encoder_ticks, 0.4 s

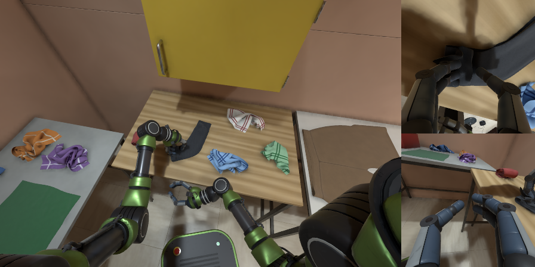R joints -18 -17 95 72 -80 -13, 367 80 800, 48 85 -21, 87 -42 26, 14, tips 0 -16 145, 12 15 147, -12 15 147. L joints -10 16 86 44 -83 111, 573 40 809, 3 -12 -99, 17 -98 13, 27, tips 0 23 145, 12 -21 146, -12 -21 146. Torso joints 600. Base. Head -9 54. Camera 103 -11 1595, 57 -9 -81, -15 -99 0
1839,1855,3131,2873,1137,1900,14,0,-16,145,12,15,147,-12,15,147,1934,2227,3022,2549,1099,3316,27,0,23,145,12,-21,146,-12,-21,146,600,0,0,2048,1949,2668

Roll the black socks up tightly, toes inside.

1839,1855,3132,2872,1137,1901,14,0,-17,146,12,15,147,-12,15,147,1950,2221,3021,2588,1103,3298,22,0,19,145,12,-18,146,-12,-17,147,599,0,0,2048,1949,2667
